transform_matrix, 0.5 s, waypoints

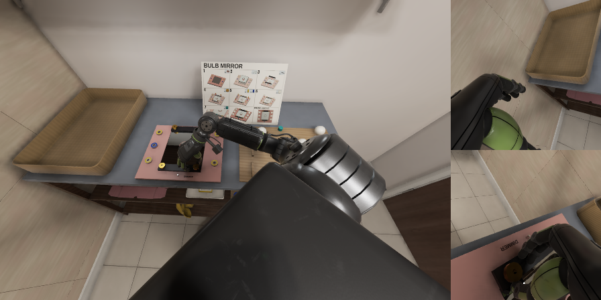R 404 -170 43, 0 0 -100, 26 97 0, 33, tips 15 23 124, 24 70 125, 6 70 125, -10 40 66, -22 39 60. L 443 273 449, 0 0 -100, -100 0 0, 96, tips 15 12 123, 21 -106 124, 4 -106 125, -13 -107 122, -28 -104 102. Base. Head -44 55. Camera 76 -50 619, 41 -40 -82, -69 -72 0
right matrix: -0.967 0.256 0.005 0.404 0.256 0.967 0.001 -0.170 -0.004 0.002 -1.000 0.043; gripper: 0.033; thumb: 0.015 0.023 0.124; index: 0.024 0.070 0.125; middle: 0.006 0.070 0.125; ring: -0.010 0.040 0.066; little: -0.022 0.039 0.060
left matrix: 0.000 -1.000 -0.004 0.443 -1.000 0.000 -0.001 0.273 0.001 0.004 -1.000 0.449; gripper: 0.096; thumb: 0.015 0.012 0.123; index: 0.021 -0.106 0.124; middle: 0.004 -0.106 0.125; ring: -0.013 -0.107 0.122; little: -0.028 -0.104 0.102
base: 0.000 0.000 0.000
head: -0.768 0.961

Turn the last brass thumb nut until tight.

right matrix: -0.967 0.256 0.008 0.378 0.256 0.967 0.001 -0.185 -0.007 0.003 -1.000 0.043; gripper: 0.032; index: 0.024 0.071 0.126; middle: 0.006 0.071 0.126; little: -0.021 0.039 0.060
left matrix: 0.001 -1.000 -0.002 0.441 -1.000 -0.001 -0.001 0.274 0.001 0.002 -1.000 0.450
base: 0.000 0.000 0.001
head: -0.765 0.961
